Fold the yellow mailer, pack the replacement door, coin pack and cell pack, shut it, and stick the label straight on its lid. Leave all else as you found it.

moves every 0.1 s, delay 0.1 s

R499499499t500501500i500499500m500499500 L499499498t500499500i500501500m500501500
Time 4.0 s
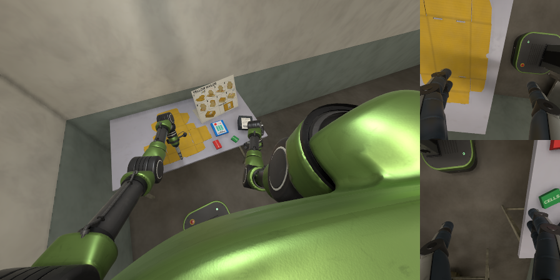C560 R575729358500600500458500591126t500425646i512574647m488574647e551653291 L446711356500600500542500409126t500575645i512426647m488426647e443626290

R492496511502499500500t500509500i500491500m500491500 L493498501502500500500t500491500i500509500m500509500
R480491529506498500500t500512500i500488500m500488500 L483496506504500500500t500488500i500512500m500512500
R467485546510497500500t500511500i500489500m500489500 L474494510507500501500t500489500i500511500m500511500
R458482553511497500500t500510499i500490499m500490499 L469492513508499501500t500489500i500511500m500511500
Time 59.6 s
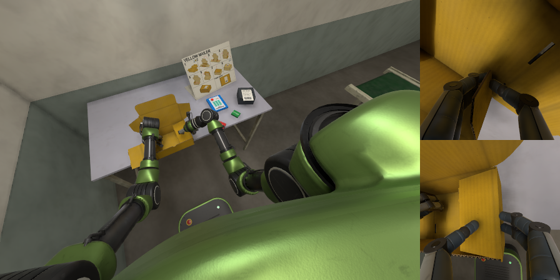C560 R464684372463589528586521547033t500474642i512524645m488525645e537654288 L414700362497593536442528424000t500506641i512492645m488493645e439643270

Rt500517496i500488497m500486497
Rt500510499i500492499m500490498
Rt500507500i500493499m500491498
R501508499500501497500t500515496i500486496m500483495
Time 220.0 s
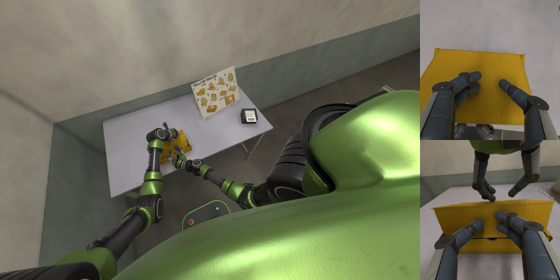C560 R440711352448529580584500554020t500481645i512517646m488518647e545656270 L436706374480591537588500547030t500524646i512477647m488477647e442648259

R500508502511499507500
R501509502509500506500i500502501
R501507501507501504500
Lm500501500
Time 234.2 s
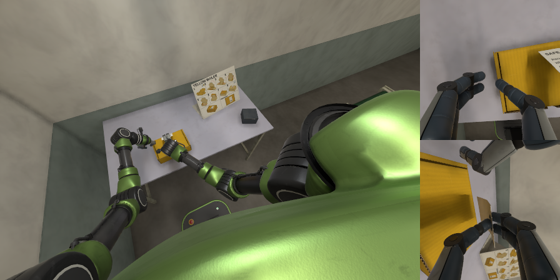C560 R431698368457542580480409537000t500495643i512508646m488508646e524652283 L397708358485596523597509524018t500518645i512483646m488483647e427644264

L501499500
hold
hold
hold
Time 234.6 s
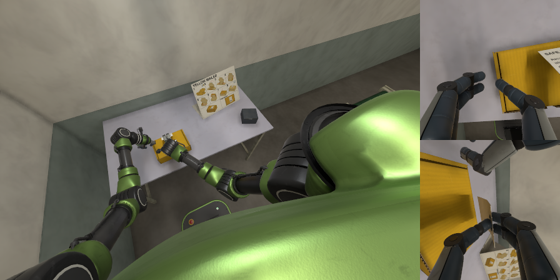C560 R431698368457542580480409537000t500495643i512508646m488508646e524652283 L397708359485596523597509524018t500518645i512483646m488483647e426643264

hold
R502499499i500490495
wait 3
R501510500497500498500
R501519499494500497500
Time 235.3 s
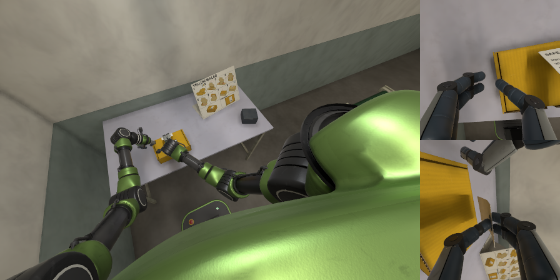C560 R431698368457542580480409537000t500495643i512508646m488508646e524652283 L397708359485596523597509524018t500518645i512483646m488483647e426643264

R502527497493500496500
R503528493494500497500
R506528489495500498500
R508527486495500498500
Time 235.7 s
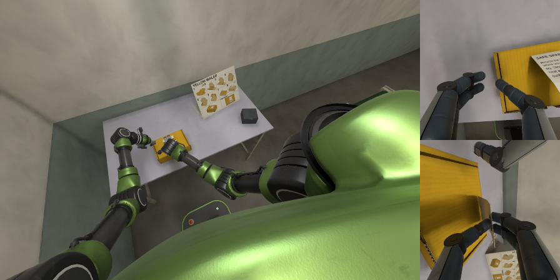C560 R431705367458549577477413543000t500495643i512508646m488508646e522651284 L397708359485596523597509524018t500518645i512483646m488483647e426643264

R508527486491500496500
R507526488488500494500
R504519492490500494500
hold
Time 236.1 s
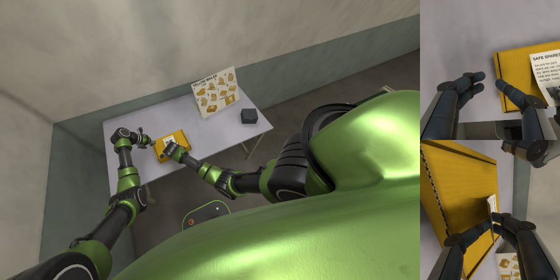C560 R433715363461558571473419551000t500495643i512508646m488508646e521651285 L397708359485596523597509524018t500518645i512483646m488483647e426643264

hold
R501499499499500500500
hold
hold
